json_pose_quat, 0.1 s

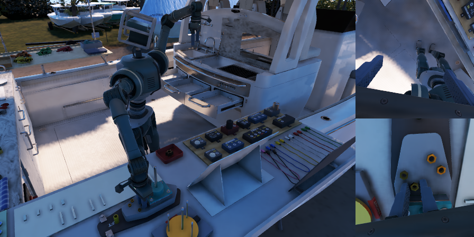R 338 -675 60, 0 0 -100, -88 48 0, 20. L 312 276 536, 0 0 -100, 0 -100 0, 110. Base. Camera 689 -1257 865, -27 82 -51, 95 31 0
{"right": {"position": [0.338, -0.675, 0.060], "rotation": [0.001, -0.509, 0.861, -0.002], "gripper": 0.020}, "left": {"position": [0.312, 0.276, 0.536], "rotation": [0.000, 1.000, 0.000, 0.000], "gripper": 0.110}, "base": [0.000, 0.000, 0.000]}

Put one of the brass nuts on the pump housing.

{"right": {"rotation": [0.002, -0.509, 0.861, 0.004], "gripper": 0.008}}
